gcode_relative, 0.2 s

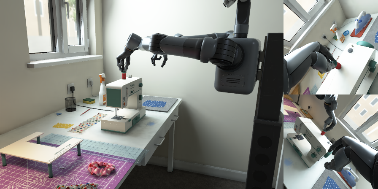R 585 -250 380, 16 8 -98, 86 48 18, 39, tips 17 19 124, 26 74 125, 6 75 125, -13 40 67. L 748 -63 352, 2 2 -100, -96 28 -2, 5, tips 17 -36 123, 24 -58 125, 6 -56 124, -14 -42 56. Base. Camera -89 1225 549, 47 -85 -23, -88 -48 1

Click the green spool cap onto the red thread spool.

T1 G91 G1 X0.0 Y0.0 Z0.0 A0.0 B0.0 C0.0 S38.7
T2 G91 G1 X-0.6 Y-0.3 Z-3.7 A0.0 B0.0 C0.0 S0.0
